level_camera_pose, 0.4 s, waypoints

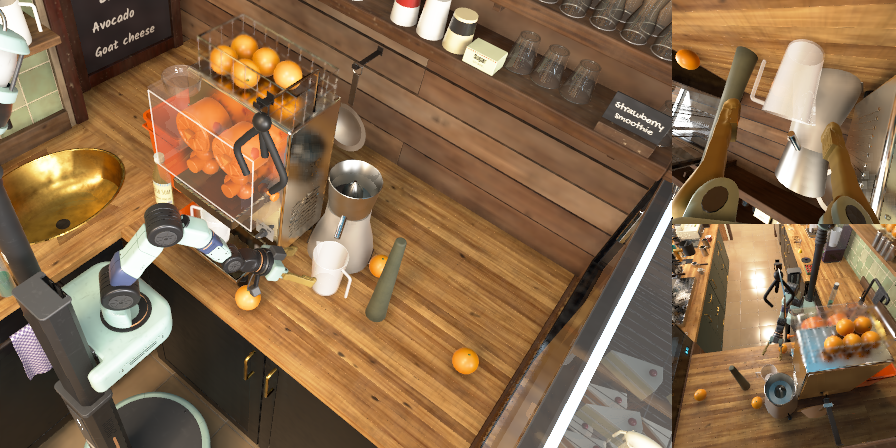R 71 1208 875, 77 53 35, -46 8 89, 100. Camera 2264, 10 76 65, 99 -13 0
R518802469577553535454508589100

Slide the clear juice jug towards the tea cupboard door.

R525808477583542536461500592100
